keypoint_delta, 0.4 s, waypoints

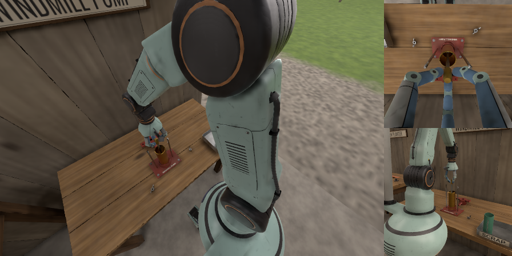R -173 522 328, 0 100 0, -98 0 -18, 21, tips 0 -19 146, 16 9 146, -15 9 147. Base. Camera 796, 0 79 61, 100 0 0

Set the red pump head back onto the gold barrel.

R492459510569501513429499490t500465500i530518500m468519500 B500500500
